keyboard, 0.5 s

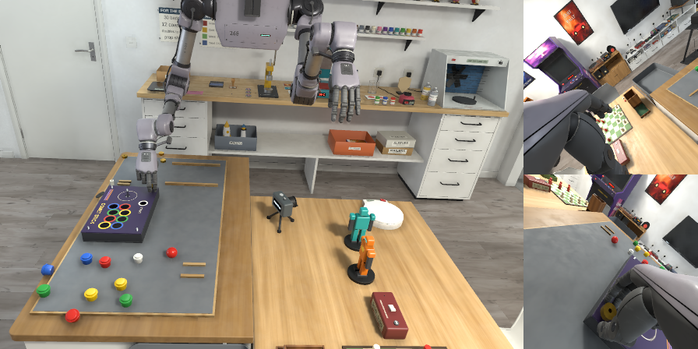R -365 774 1255, -1 100 1, 19 1 -98, 30, tips 15 24 125, 22 69 126, 5 69 125, -11 40 66, -27 38 59. L 238 361 1064, 0 100 0, -1 0 100, 96, tips 15 12 123, 26 -105 124, 5 -106 125, -16 -106 122, -40 -102 103. Base. Camera 1723, 3 48 87, 100 -7 0

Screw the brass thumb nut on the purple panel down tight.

R> r1 q59
